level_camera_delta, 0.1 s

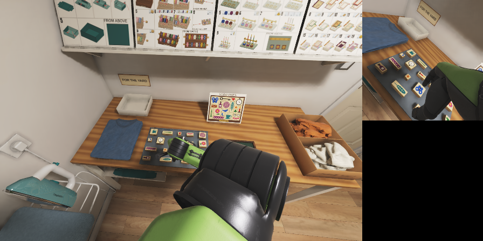R -44 642 325, 0 100 -9, -18 9 98, 38, tips 15 11 124, 15 83 125, 6 44 75, -10 40 66. Base. Head -52 49. Camera 829, 0 75 66, 100 0 0

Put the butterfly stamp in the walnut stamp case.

R503513513490528496501t500500500i500500500m500500500r500500500 B500500500 E501500
